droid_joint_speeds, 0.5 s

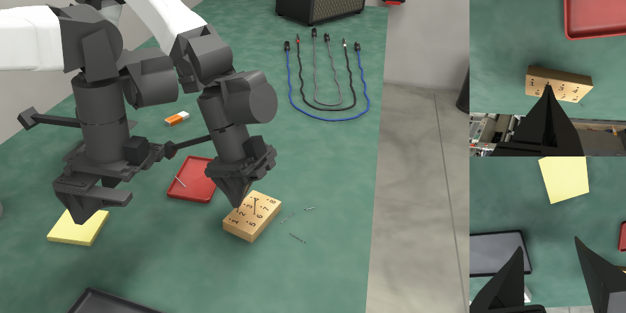R joints 52 32 65 84 92 46, 270 13 114, 2 -3 -100, -10 99 -3, 75. L joints 20 17 105 35 93 7, 432 168 41, 40 -9 -91, 22 98 0, 1. Camera 632 -357 523, -29 77 -57, 93 36 1

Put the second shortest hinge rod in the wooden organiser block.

[0.00, 0.00, 0.00, 0.00, 0.00, 0.00, 0.00, 0.00, -0.02, 0.05, -0.10, 0.00, -0.01, 1.00]
